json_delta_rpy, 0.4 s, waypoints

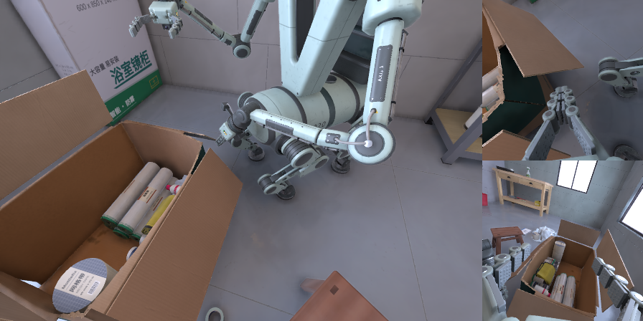R 531 -200 648, 55 81 -22, 83 -55 3, 116. L 406 -33 283, 24 -54 -81, -94 -35 -5, 0. Camera 608 596 848, -29 -63 -72, -90 44 -2

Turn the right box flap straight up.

{"right": {"position": {"x": 0.0, "y": 0.0, "z": -0.1}}, "left": {"position": {"x": -6.4, "y": -26.1, "z": -54.7}, "rotation": {"roll": -5.7, "pitch": 0.7, "yaw": -3.8}}}
